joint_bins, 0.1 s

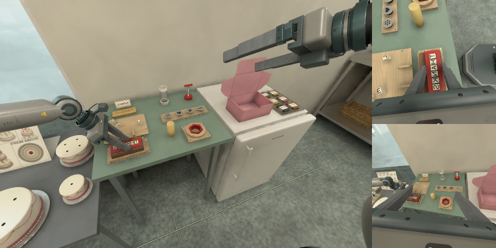R joints 76 61 -21 140 -92 88 67, 496 -238 432, 73 47 -50, 32 -88 -35, 128. L joints 96 49 -109 106 -75 49 -31, 610 167 64, 9 -48 -88, -98 -18 0, 47. Torso joints 691. Base. Camera 137 -15 573, 73 -13 -67, -18 -98 0

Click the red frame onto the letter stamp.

128 128 128 128 128 128 128 255 126 129 129 127 130 127 126 81 128 128 128 128
